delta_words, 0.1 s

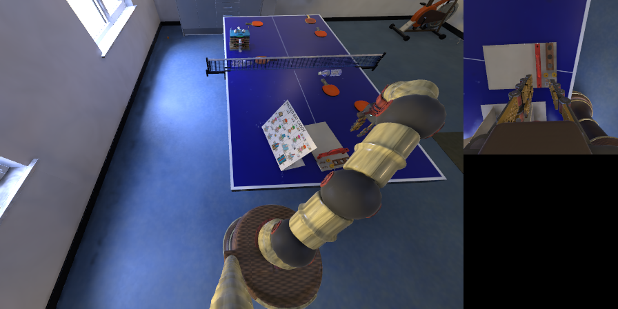R 722 705 552, 16 99 4, 22 0 -98, 36. Base. Head -3 60. Camera 1039, 0 87 49, 100 0 0

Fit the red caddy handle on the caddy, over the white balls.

R right 10 down 19 away 6 B500500500
